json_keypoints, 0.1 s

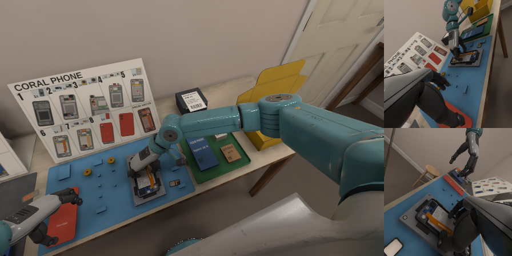R 411 23 22, 0 5 -100, 5 100 5, 20, tips 16 25 112, 16 75 115, 6 43 72. L 331 239 100, 1 0 -100, -82 57 0, 75, tips 15 -2 124, 21 -92 126, 4 -91 125. Base. Head -23 52. Camera 125 -29 588, 57 -24 -78, -39 -92 0
{"right": {"points": [411.3, 16.8, 141.7, 410.3, 3.5, 20.8, 412.5, 43.0, 22.9], "thumb": [16.0, 24.8, 112.2], "index": [16.0, 75.5, 114.9], "middle": [6.2, 43.2, 72.1]}, "left": {"points": [330.0, 239.1, 219.6, 291.9, 266.5, 99.5, 369.3, 212.1, 99.8], "thumb": [15.1, -1.7, 124.3], "index": [21.3, -91.6, 125.6], "middle": [3.9, -91.0, 124.8]}, "base": [0.0, 0.0, 0.000], "head": [-0.400, 0.900]}

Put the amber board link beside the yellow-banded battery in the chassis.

{"right": {"points": [412.7, 14.7, 137.2, 409.1, -17.0, 16.2, 413.0, 53.8, 18.3], "thumb": [13.1, 0.7, 115.6], "index": [14.5, 93.5, 116.8], "middle": [6.3, 43.5, 73.3]}, "left": {"points": [330.8, 238.7, 219.4, 292.6, 266.2, 99.3, 370.2, 211.7, 99.5], "thumb": [15.2, -1.6, 124.4], "index": [21.3, -91.4, 125.6], "middle": [3.9, -91.2, 124.8]}, "base": [0.0, -0.2, 0.000]}
